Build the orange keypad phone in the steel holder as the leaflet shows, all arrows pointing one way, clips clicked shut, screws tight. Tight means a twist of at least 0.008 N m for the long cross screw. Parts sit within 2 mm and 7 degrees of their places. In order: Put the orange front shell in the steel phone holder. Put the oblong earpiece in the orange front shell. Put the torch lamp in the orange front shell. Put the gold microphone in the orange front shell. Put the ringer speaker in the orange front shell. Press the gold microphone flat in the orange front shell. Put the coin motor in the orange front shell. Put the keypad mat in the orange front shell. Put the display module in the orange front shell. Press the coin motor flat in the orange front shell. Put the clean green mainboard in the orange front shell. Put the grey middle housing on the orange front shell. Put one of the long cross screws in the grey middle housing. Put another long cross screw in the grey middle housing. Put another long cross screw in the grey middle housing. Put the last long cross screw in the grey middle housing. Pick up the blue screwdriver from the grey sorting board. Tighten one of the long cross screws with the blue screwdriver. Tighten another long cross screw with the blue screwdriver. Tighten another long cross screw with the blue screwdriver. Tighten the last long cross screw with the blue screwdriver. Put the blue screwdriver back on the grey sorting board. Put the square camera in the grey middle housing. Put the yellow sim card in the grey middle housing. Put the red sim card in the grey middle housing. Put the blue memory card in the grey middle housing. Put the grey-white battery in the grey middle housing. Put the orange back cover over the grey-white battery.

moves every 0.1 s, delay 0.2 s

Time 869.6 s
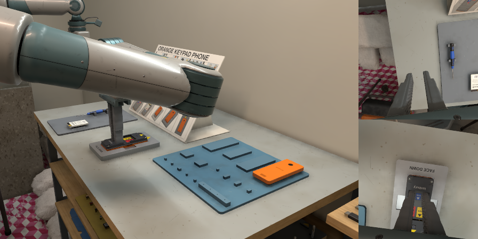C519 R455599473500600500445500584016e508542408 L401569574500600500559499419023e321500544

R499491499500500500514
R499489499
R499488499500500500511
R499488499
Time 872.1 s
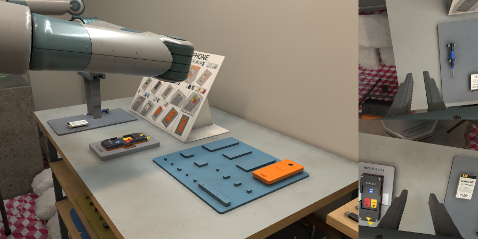C519 R429586500500600499445501583051e490531448 L401569574500600500559499419023e321500544

R461508539e461504536
R467515533e466507528
R479521521
R489522510
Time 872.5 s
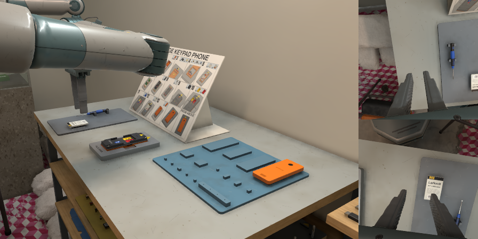C519 R416587513501600499444501583051e479531459 L401569575501600500559499419023e321500544

R497516502
hold
hold
hold
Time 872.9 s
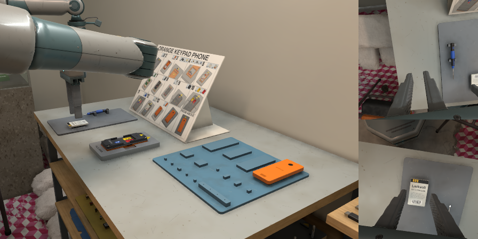C519 R410595519501600500444501583051e473535463 L401569575501600500559499419023e321500544

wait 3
R501499499
hold
R501499499
hold
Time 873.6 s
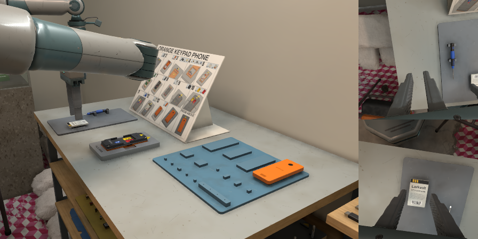C519 R410595519500600500444500583051e473535463 L401569575501600500559499419023e321500544

hold
R500506498
R500513498
R500517498
R500515499
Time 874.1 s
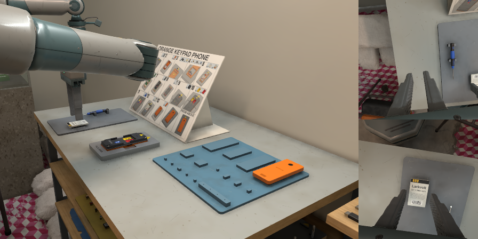C519 R410597519500600500444500583051e473536462 L401569574501600500559499419023e321500544

R500509499
hold
hold
R500499499500499500497
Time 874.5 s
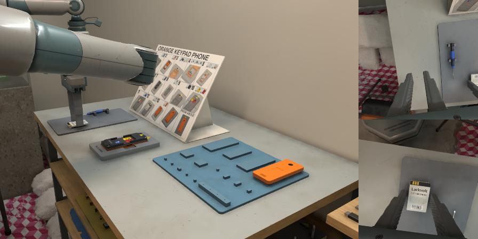C519 R410601519500600500445500583051e473539462 L401569575501600500559499419023e321500544

hold
R500499499500500501497
hold
R500499498500500500497
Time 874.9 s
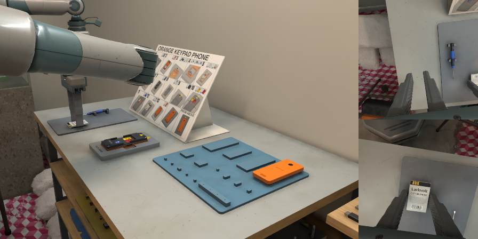C519 R410601519500600500444500583045e473539462 L401569574501600500559499419023e321500544

hold
R499499499500500500497
hold
R500499499500500500497
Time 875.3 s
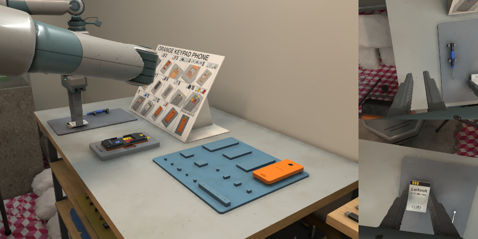C519 R410601519500600500444500583043e473539462 L401569574501600500559499419023e321500544

hold
hold
R501488498500497500497
R502477497500493500500
R506468494500482500500
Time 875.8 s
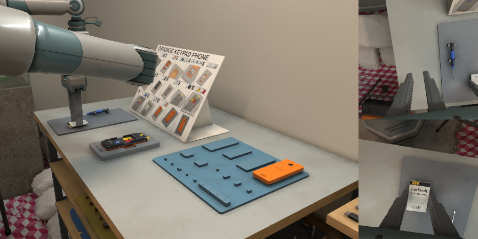C519 R410601519500600500444500583042e473539462 L401569575501600500559499419023e321500544

R510468489500471500500
R515472485500462500500
R519478482500459500500
R522484480500458500500
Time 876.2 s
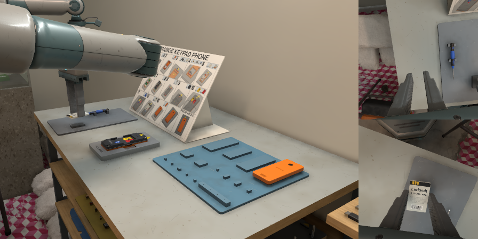C519 R412591517500600500426500567042e475533462 L401569575501600500559499419023e321500544

R523489478500458500500
R523494478499457500500
R523497477499457500500
R524498477499457500500
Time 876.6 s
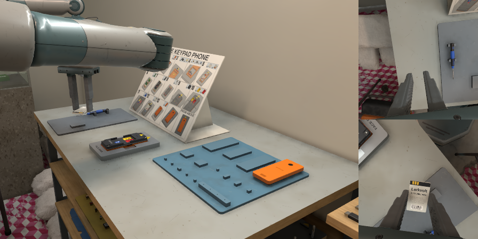C519 R421586509500600501401500515042e485527454 L401569574501600500559499419023e321500544

R525499477500458500500
R525499477500458500500
R524499477500458500500
R523499477499457500500
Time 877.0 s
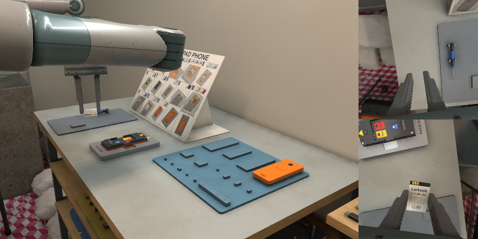C519 R429586502500600500405500470042e491526448 L401569574501600500559499419023e321500544

R523499478499457500500
R523499478499457500500
R524499477500458500500
R524499477500458500500
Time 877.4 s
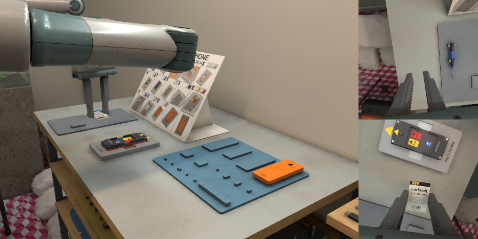C519 R438586494500600500437500422042e500525436 L401569574501600500559499419023e321500544

R524499477500458500500
R524500477499457500500
R523500477499457500500
R523502478499457500500e513496471
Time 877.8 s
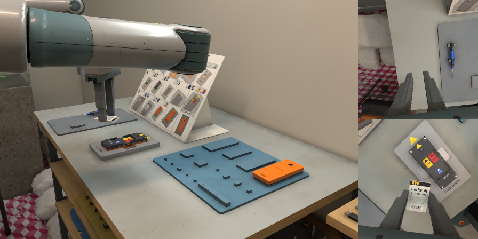C519 R447586486500600500484500401042e506524425 L401569574501600500559499419023e321500544

R523504478500458500500e512496470
R523510478500460500500
R521516480500464500500
R514521486500475500500
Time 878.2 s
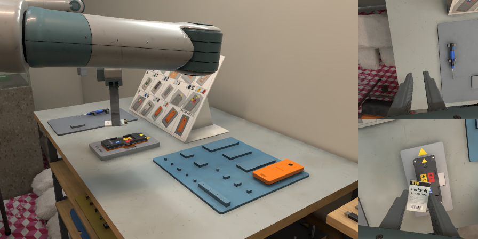C519 R454587480500600500529500404042e509523417 L401569574501600500559499419023e321500544

R507521492500486499500
R502515497
hold
hold
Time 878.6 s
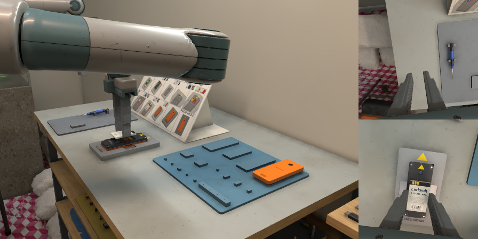C519 R459595475500600500555500417042e512526408 L401569574500600500559499419023e321500544

R498499499500500500500
hold
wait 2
R499499500
R498499500
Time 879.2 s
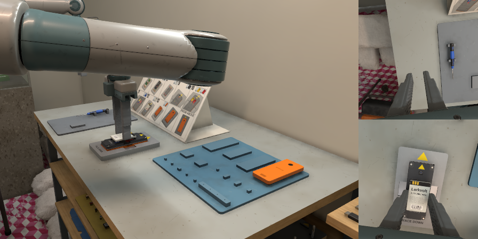C519 R459595475500600500555500417042e512526409 L401569574500600500559499419023e321500544

hold
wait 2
R499501500
R499503500
R500504500
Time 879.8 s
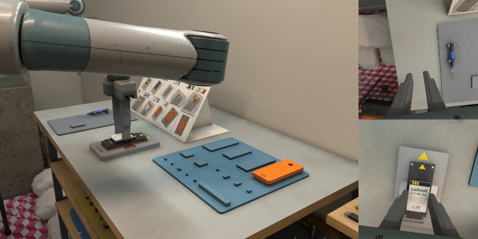C519 R459595475500600500555500417042e512526409 L401569574500600500559499419023e321500544

R500504500
R500503499
R499502499
R499501499
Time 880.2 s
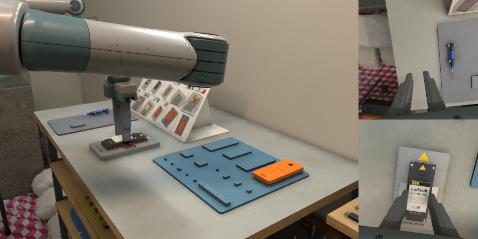C519 R459597475500600500555500417042e511528409 L401569574500600500559499419023e321500544

hold
hold
hold
R499499499500500500507
hold
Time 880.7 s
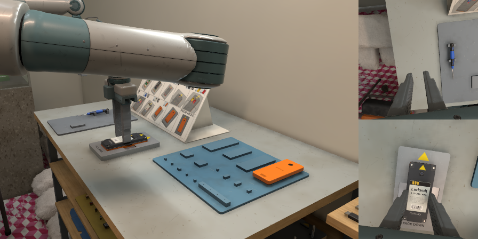C519 R459598475500600500555500417042e511528409 L401569574500600500559499419023e321500544

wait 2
R499498500
R499497500
R499496500
R499496499
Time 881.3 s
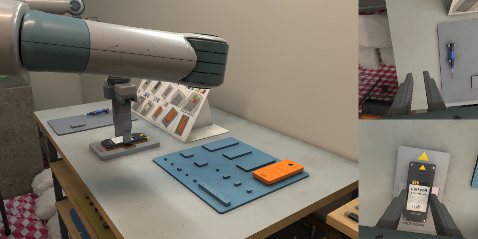C519 R459597475500600500555500417049e511528409 L401569574500600500559499419023e321500544

hold
hold
hold
R499498500500500500497
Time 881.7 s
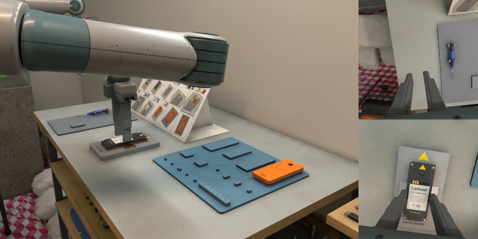C519 R459597475500600500555500417049e511527409 L401569574500600500559499419023e321500544

hold
R499499500500500500497
hold
R499499499500500500497
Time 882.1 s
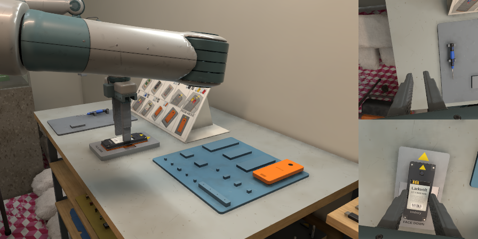C519 R459596475500600500555500417043e511527409 L401569574500600500559499419023e321500544

hold
R499499499500500500497
hold
R499499499500500500497
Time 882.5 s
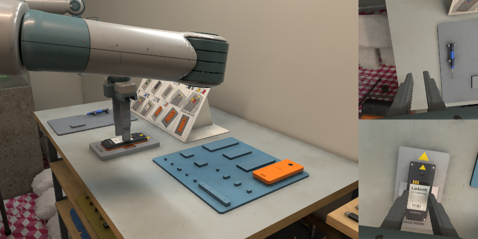C519 R459597475500600500555500417037e511527409 L401569574500600500559499419023e321500544

hold
R500499499500500500497
hold
R499499500501500500497
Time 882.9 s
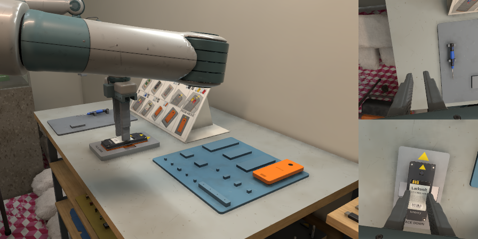C519 R459597475500600500555500417031e511527409 L401569574500600500559499419023e321500544

hold
R499499500500500500497
hold
R499499499500500500497
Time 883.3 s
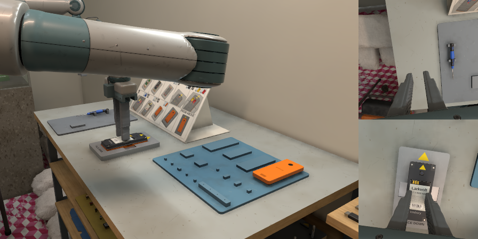C519 R459597475500600500555500417025e512527409 L401569574500600500559499419023e321500544

R499499499
hold
hold
R499500499
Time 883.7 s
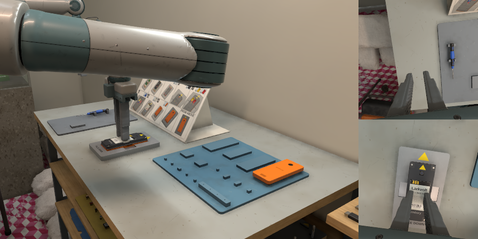C519 R459597475500600500555500417022e512527409 L401569574500600500559499419023e321500544

R499502499
R499504499500500500497
R499505500
R499505500
R499506500
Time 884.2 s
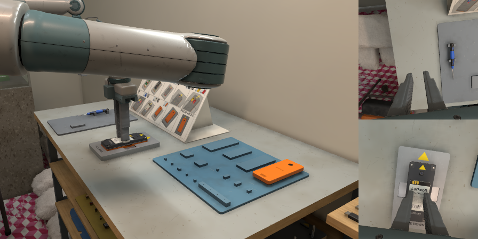C519 R459598475500600500555500417019e511528408 L401569574500600500559499419023e321500544

hold
R499506499
R499503499
R499498499
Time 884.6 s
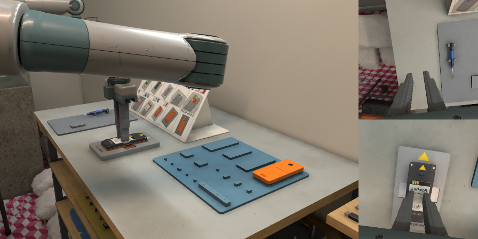C519 R459598475500600500555500417019e511528409 L401569574501600500559499419023e321500544

R499496499
hold
R499496499
hold
hold
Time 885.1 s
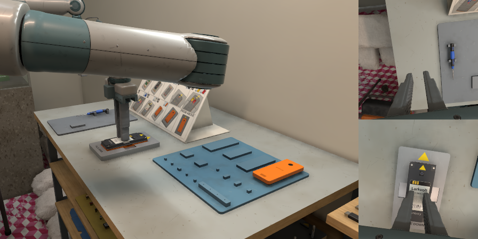C519 R459597475500600500555500417019e512528408 L401569574500600500559499419023e321500544

hold
R499494500500500500506
R500488500500500500511
R503484502
R506484504
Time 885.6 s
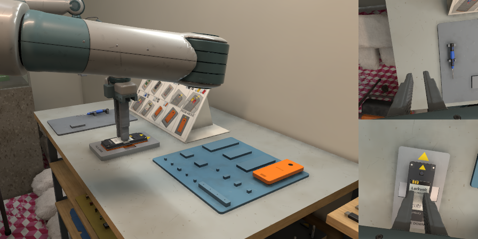C519 R459596475499600500555500417030e512527409 L401569574500600500559499419023e321500544

R505489503
hold
R500498500
hold
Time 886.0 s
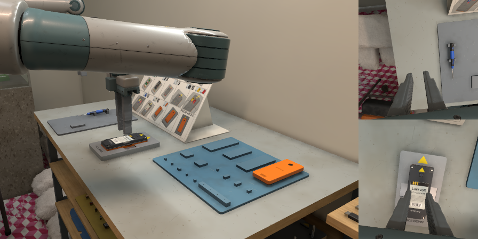C519 R461592477499600500555500417030e512525408 L401569574500600500559499419023e321500544

hold
R504490497
R511481494
R526477488
R538481482500500500503e509487465
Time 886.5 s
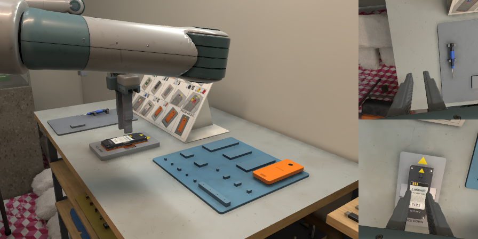C519 R461591476499600500555500417030e512524408 L401569574500600500559499419023e321500544

R550489477e509490456
R556494474500500499505e508490452
R560498473
R561499472500501499505
